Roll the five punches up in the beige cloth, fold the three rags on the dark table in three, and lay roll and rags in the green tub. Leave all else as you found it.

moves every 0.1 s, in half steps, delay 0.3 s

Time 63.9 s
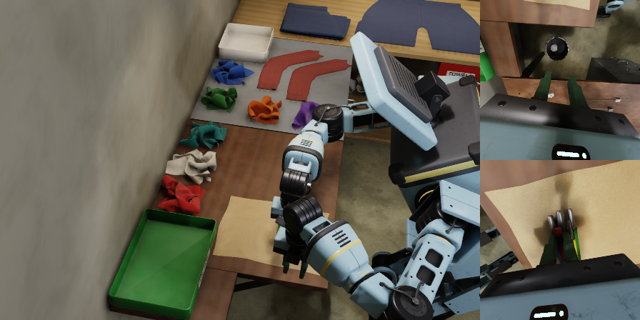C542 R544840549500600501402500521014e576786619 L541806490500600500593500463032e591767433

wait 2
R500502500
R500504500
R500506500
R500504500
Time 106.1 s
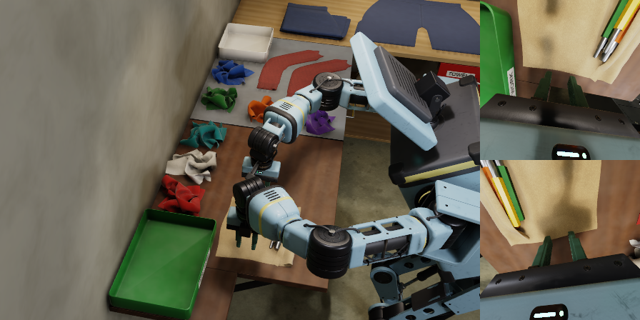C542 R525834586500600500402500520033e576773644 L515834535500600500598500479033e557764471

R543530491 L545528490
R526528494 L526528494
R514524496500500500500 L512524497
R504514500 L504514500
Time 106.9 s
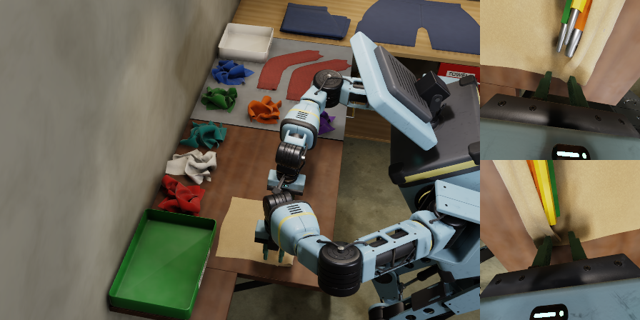C542 R543843582500600500402500520033e577775650 L533842531500600500598500480033e561766462

hold
hold
hold
hold
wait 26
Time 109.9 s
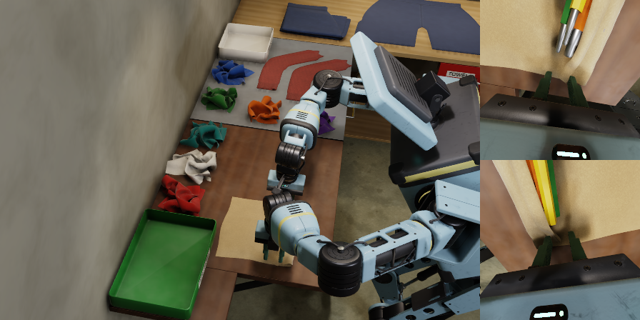C542 R543843582500600500402500520033e577775650 L533842531500600500598500480033e561766462

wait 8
R504504500 L499506498501500502500
R507510500 L499512498
R504512500 L501514497
R502510499 L500510500
hold
R500502500
L500500500
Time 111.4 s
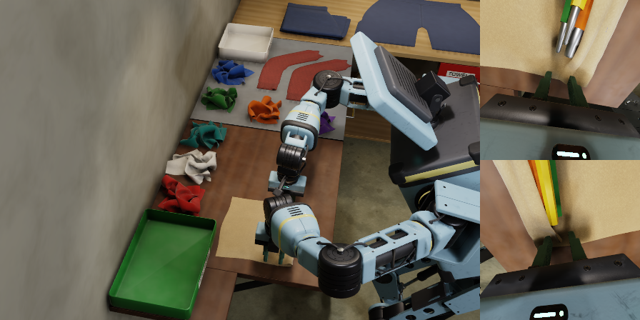C542 R544845582500600500402500520033e577776650 L533844530500600500598500479033e561767461

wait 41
R500502500 L500502500
hold
R498502501 L497502499
R496500500 L496500500
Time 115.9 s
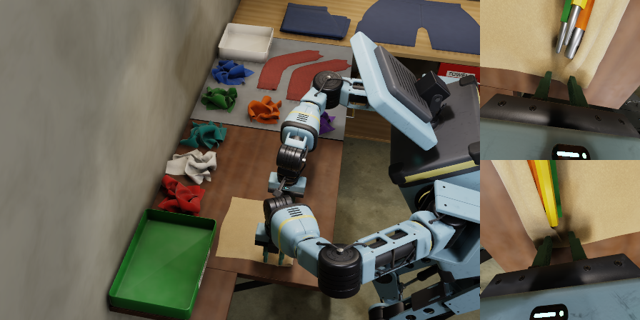C542 R544845582500600500402500520033e577777650 L533845530500600500598500480033e561767461

R494500501 L492500502
R489500502 L490500503
R488500503 L488500503
R488500503 L488500503
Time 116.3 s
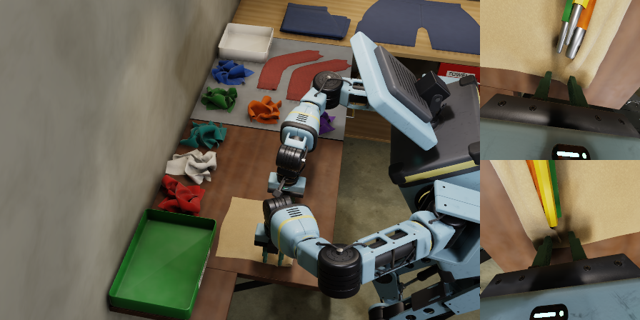C542 R543846582500600500402500520033e577777650 L532845530500600500598500480033e561768462

R488500503 L488500503
R486500504 L486500504
R489500504 L488500503
R492500502 L491500501
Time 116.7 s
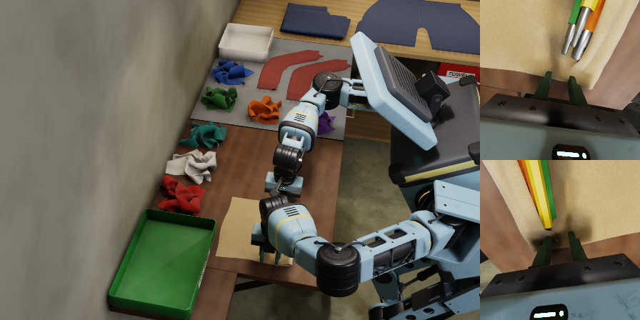C542 R541846583500600500402500520033e577777650 L530845531500600500598500480033e560768463

hold
hold
hold
hold
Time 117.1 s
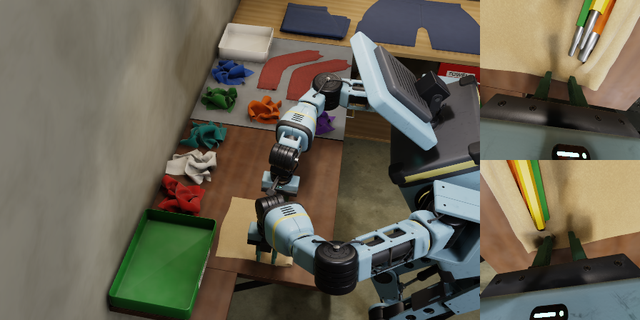C542 R539846583500600500402500520033e577777649 L527845532500600500598500480033e560768464

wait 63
R498494501501500502500 L498494501500500504500
R500490500501500506500 L500490500501500506500e505488493
R506488499 L509488499e507486489
R514492496 L519492496501500502500
R519498496 L522500494
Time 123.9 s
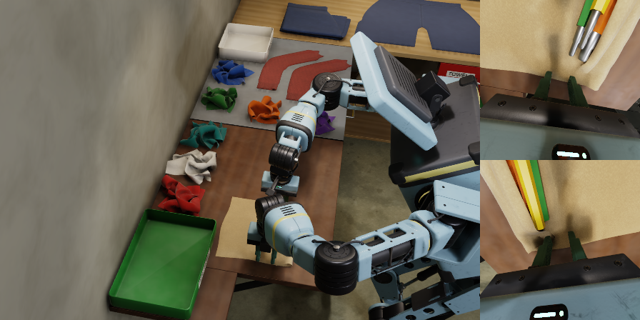C542 R539845583499600500402499520033e577777649 L527845532499600500598502479033e560768464

R519506496 L523506496
R511510498 L515510498
R503512498 L506512499
R502510499
